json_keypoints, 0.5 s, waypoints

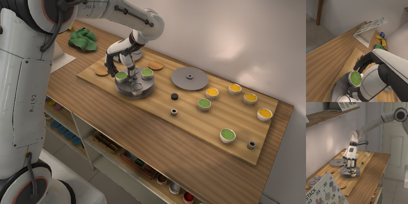R 604 175 941, 1 0 -100, -1 100 0, 60, tips 21 26 177, 34 107 178, 9 107 178, -14 57 86, -31 57 77. Base. Camera 55 -348 1514, 60 39 -70, 55 -83 1
{"arm": {"points": [602.8, 175.4, 1060.8, 604.0, 135.2, 940.8, 603.3, 215.6, 940.8], "thumb": [21.2, 25.6, 176.8], "index": [34.0, 107.5, 178.3], "middle": [9.2, 107.0, 178.1], "ring": [-14.1, 57.1, 86.0], "little": [-30.9, 56.9, 77.3]}, "base": [0.0, 0.0, 0.000]}

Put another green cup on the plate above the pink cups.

{"arm": {"points": [600.4, 157.4, 1093.0, 601.5, 117.0, 973.0, 601.1, 197.7, 973.0], "thumb": [21.3, 25.9, 176.8], "index": [34.0, 107.6, 178.3], "middle": [9.1, 107.1, 178.1], "ring": [-14.1, 57.1, 92.6], "little": [-30.3, 55.8, 84.1]}, "base": [0.0, 0.1, 0.000]}
